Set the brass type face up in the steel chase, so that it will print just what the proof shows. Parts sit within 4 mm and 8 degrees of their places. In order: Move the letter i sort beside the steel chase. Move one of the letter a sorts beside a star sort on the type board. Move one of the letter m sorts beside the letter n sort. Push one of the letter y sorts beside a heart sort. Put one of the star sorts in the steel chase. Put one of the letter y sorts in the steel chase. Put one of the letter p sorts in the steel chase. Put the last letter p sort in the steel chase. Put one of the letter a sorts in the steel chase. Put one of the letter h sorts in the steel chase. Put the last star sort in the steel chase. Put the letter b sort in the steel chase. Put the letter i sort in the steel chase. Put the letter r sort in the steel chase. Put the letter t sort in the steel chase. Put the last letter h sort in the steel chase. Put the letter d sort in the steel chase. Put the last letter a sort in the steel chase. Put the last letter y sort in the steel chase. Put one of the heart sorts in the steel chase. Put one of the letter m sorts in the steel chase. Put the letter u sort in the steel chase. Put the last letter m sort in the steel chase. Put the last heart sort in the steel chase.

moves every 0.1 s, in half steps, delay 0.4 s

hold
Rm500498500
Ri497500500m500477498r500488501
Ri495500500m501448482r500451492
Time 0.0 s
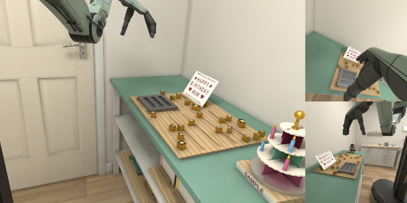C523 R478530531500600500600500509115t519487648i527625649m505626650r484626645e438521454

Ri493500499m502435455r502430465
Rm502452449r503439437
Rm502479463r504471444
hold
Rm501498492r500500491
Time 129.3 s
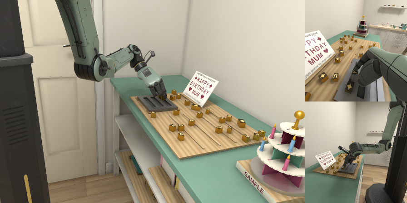C523 R513602517548587515535498406003t520540648i522571650m508553580r487551571e443554456

R500502500498500504500
R504502502496500509500
R504502502496500509500
R503502499497500507500
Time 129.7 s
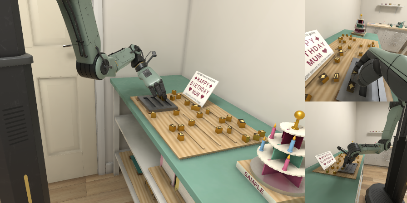C523 R513603518548587515533498405003t520540648i521571650m508553581r487550572e443554456

hold
hold
hold
Rt500503500i500496499
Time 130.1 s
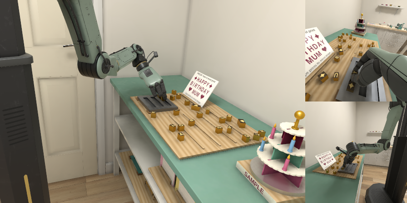C523 R514603518543589513533498405003t520540648i521571650m508553581r487550572e444553458

Rt500501500i500499500
Rt500500499i500501500
Rt500500499
Rt500499500i500501500
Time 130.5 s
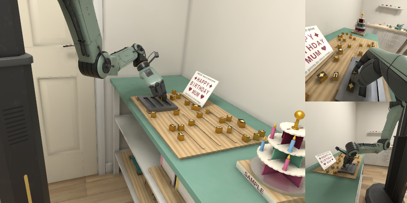C523 R514603517542590512533498406003t520540648i521571650m508553581r487550572e445553458

Rt500499500i500501500
Rt500498500i499502500
Ri500502500
Rt500499500i499503500m500500502r500500502
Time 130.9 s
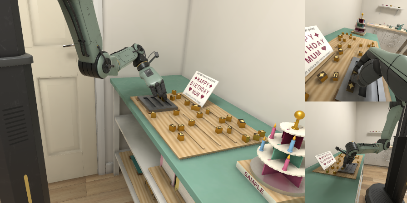C523 R514603518542590512533498406005t520539648i521572650m508553581r487550572e445553458

R499498502i500502500r500499505
Rm500500503r500499505
Rm500500503
hold
Rm500500502
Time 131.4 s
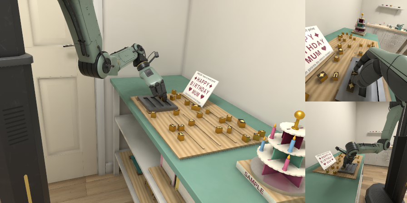C523 R514603518542590512533498406008t520537648i521575650m508553582r487549574e445553458

Rm500500502
R500498500
R501486498
R505474498m500500501r500500501
R519466487499504502500m500500502r500500502
R538464473499508502500t500498501i500502500r500500502
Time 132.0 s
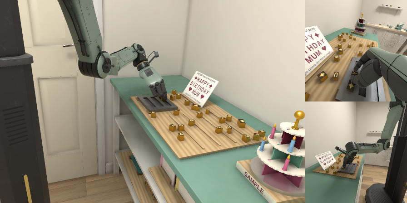C523 R514603518542590512533498406008t520537648i521576650m508553586r487549577e445553458

R566474455498516504500t500494501i499505500m500500502r500500502
R584488439498522505500i499506499
R590498431498524504500t500496500
R587506427498528504500
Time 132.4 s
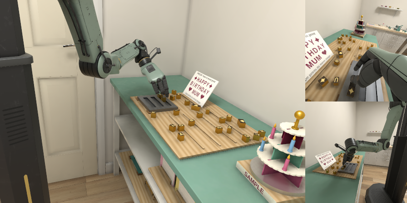C523 R518596515542590511530498405009t520536648i521576650m508553588r487549578e446553458

R585508424498530505500
R582508421498532504500
R578510419498534504500
R575508415499536506500
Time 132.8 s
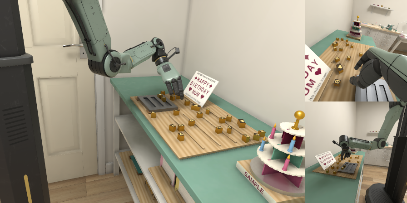C523 R537595500539592502512498401017t519531649i520581650m508553589r487549580e457550459

R572504412501536507500
R568500408501534507500
R564498406502534505500
R559498408502532505500
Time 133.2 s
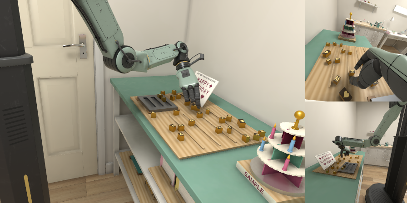C523 R555597482534594492486497401017t519531649i520582650m508553589r487549580e471545460

R550504422500526504500
R539510443500518504500
R524514467501510503500
R511512485
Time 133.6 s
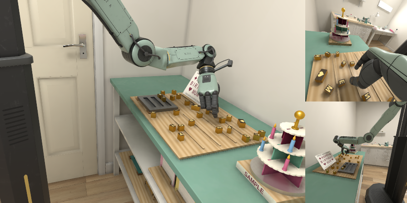C523 R569598461526596486461497408017t519531649i520582650m508553589r487549580e488536457

R504506495
R502502501
hold
hold
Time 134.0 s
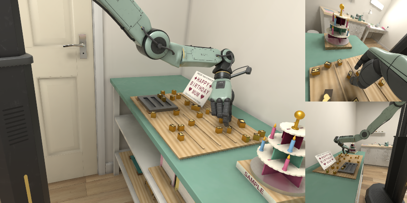C523 R575601452522596484453497412017t519531649i520582650m508553589r487549580e497530455

hold
R503508497498500499500t500501500
R507514494t500504499
R511520496t500507499i500496500m500500498r500500498
R511520496t500503500i500499501m500500501r500499500
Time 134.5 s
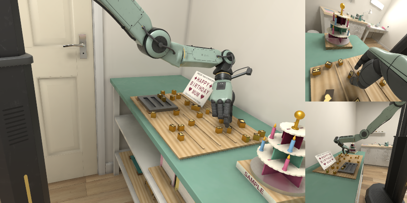C523 R576601452523596484453497412017t519531649i520582650m508553589r487549580e497530455

R506514496t500503501i500497501m500500501r500500501
R503506499t500502500i500496500r500500501
R500502500t500504500i501494500
Rt500505500i501494500
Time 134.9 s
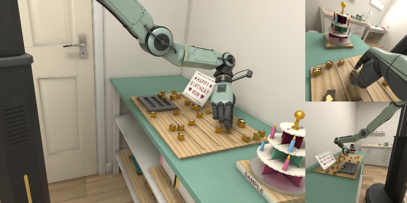C523 R577604451523596483453496412012t520535648i520580650m508553588r487549579e501526456

Rt500499500i500499500
Rt500503499i500496499m500500499r500500499
Rt501507497i501492497m500499496r500500496
Rt501510497i501490497
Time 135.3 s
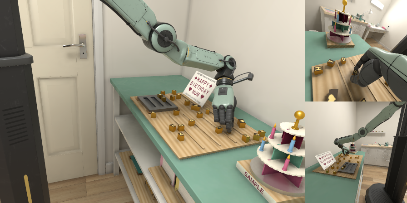C523 R578606451523596483453496412008t520538649i521576650m508553590r487548580e501525456

R500498500m500500496r500500496
R500488500t501510498m500500496r500500497
R499476502m500500496r500500497
R495466506500494500500m500500496r500500497
R488458512500488500500m500500496r500501497
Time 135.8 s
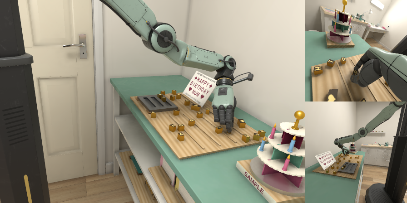C523 R578606451523596483453496412006t520538648i521575650m508552586r487549576e501525456

R478464519498478499500
R471474526498468499500m500500496r500501497
R466480531497464501500
R463484534497460501500
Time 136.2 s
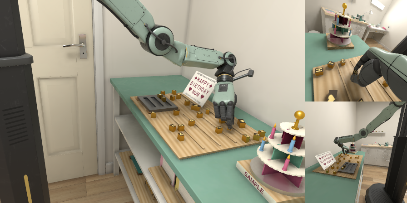C523 R577600452523596484456496410006t520539649i521575650m508552582r487549572e496531455

R455490541497452501500m500501498r500501498
R448496547498444499500
R444498552498438499500
R443498553496436498500
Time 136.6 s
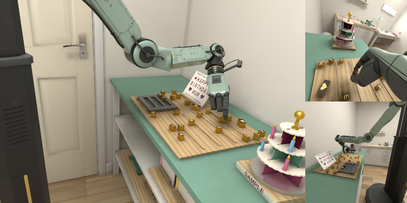C523 R571594458526596490479495402006t520539649i521575650m508553577r487550569e481542453

R445498554496436498500
R445500554498436499500
R445502554500436500500
R445500554499436497500
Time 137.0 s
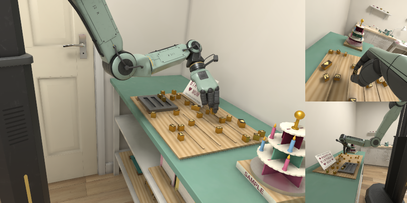C523 R559593469528596500523493403006t520539649i521575650m508554576r487551567e460553447

R446500557499434497500
R446500557501434498500
R447500555501436498500
R447500555501436498500
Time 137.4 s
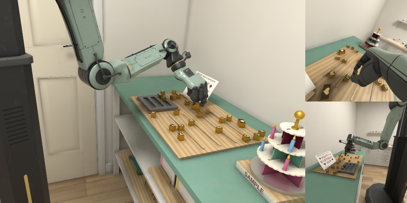C523 R547593481526596512566491426006t520539649i521575650m508554576r487551567e444558436

R448500558501434498500
R448502558503434499500
R448506558503436499500
R451512555503440499500
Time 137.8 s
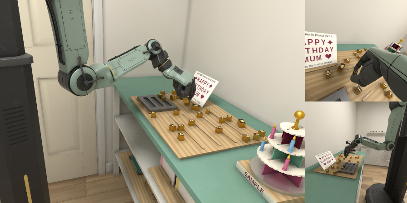C523 R534592494519596522594489467006t520539649i521575650m508554576r487551567e433559427

R459524547503448499500
R472534533502462501500
R486536516504480502500
R498528505
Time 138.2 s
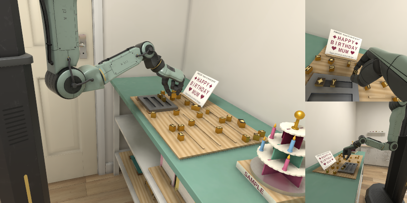C523 R522593507508596528598487515006t520539649i521575650m508554576r487551567e428559422

R500516500
R500508500
hold
hold
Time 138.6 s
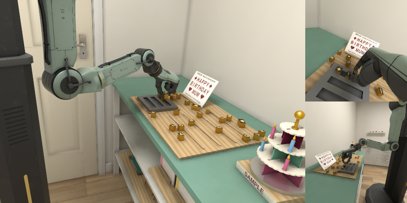C523 R516600513502595530591486538006t520539649i521575650m508554576r487551567e427559421

hold
R500502500499504502500
R500504500498506504500
R499504502
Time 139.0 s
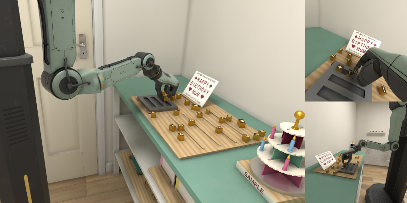C523 R516601513502595531592486538006t520539649i521575650m508554576r487551567e427559421

R500504500
R498504499
R496502498
R498502499498500504500
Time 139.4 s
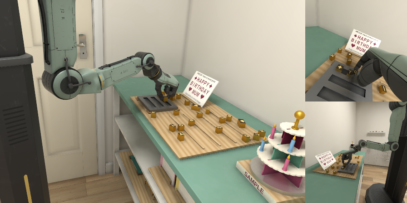C523 R516602513501595530593488535006t520539649i521575650m508554576r487551567e428559421

R502504501496500509500
R501504507496500509500
R498502514498500505500
R494500519498500504500
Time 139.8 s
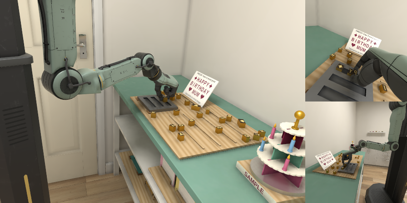C523 R516603513500595530593489535006t520539649i521575650m508554576r487551567e428559421

R493498521
R494498519
R493500515
R496500509
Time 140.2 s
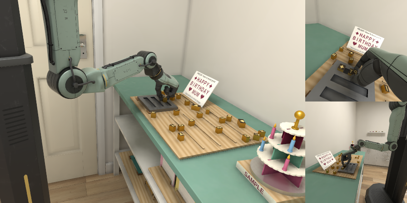C523 R515603516495596527593495536006t520539649i521575650m508554576r487551567e431560424

R498500504
hold
R500500500
hold
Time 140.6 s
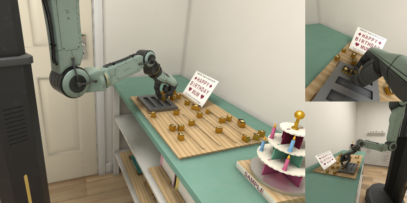C523 R514603519495596527593495535006t520539649i521575650m508554576r487551567e432560425

hold
R500500500t502507498i501493498r500501500
Rt500502499i500498499
R498500499t500499500i500501500r500499500
Rr500499500
Rt500499500i500501500
Rt500499500
Rt500498500i500501500
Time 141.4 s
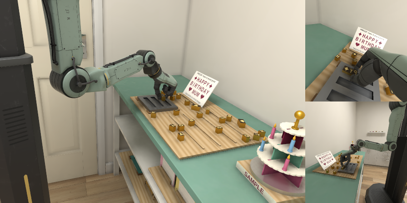C523 R514604519495596527593495536007t520538648i521576650m508554576r487552567e432560425

Ri500501500
hold
R500498500
hold
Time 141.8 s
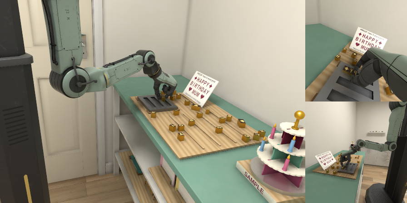C523 R513604519495596527593495536009t519537648i521578650m508554576r487550567e432560425

R500498500i500499500m500500501r500500501
Rt500499500m500499506r500499506
Rm500499507r500498509
Rm500500505r500499507
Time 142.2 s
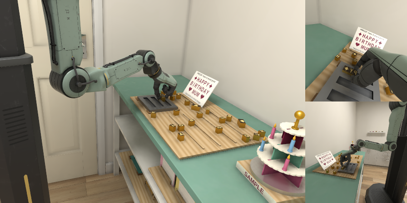C523 R513603519495596527593495536011t519536649i521579650m508554576r487550567e432560425

R498498499m499501504
R498488499m500500503r500500501
R499476497502498501500
R499464487502490501500m500500502r500500501
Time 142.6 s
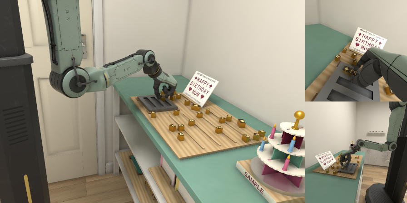C523 R513603519495596527593495536011t519535649i521578650m509552582r487549575e432560425

R499460473501482503500t500499500i500501500m500500503r500500502
R498472455503472503500r500500503
R497488444503462503500m500500503
R497498439505458504500
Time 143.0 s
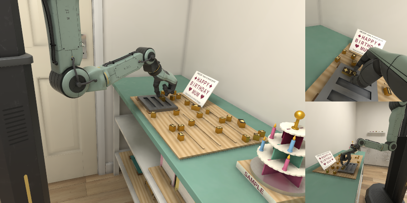C523 R513598518494596528592495539011t519535649i521578650m508552585r487549576e431560425

R497504437505458504500m499500502
R496506435503456503500
R497506429502450505500m500500501
R496508421503444508500
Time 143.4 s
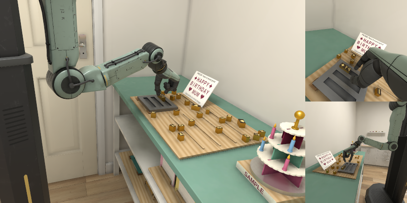C523 R512594506484595527579496561013t519534649i521579650m508552588r487549579e429559423

R495508414502440510500
R492510415500440509500
R488518433499450506500
R485524456498466505500
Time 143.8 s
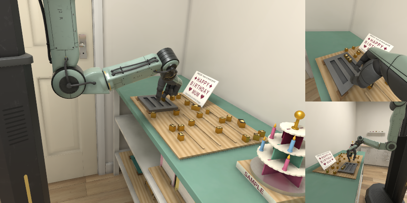C523 R510596490472593522551495586013t519534648i521579650m508552589r487549579e434559426

R486522478498482505500
R490516493
R494508499497498501500
hold
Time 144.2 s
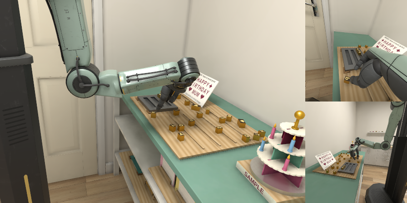C523 R508599475462592511517495598013t519534648i521579650m508552589r487549579e444559427

R500502500
hold
R500500500
hold
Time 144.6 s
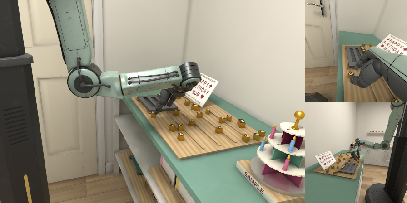C523 R506601474460591509514496599013t519534648i521579650m508552589r487549579e444559427

R497502501i500499500
R493510501500498500500
R488516501t500502500i500497500
R488520501t500504499i500496499m500500499
R488518501t501500500i500499500m499500500
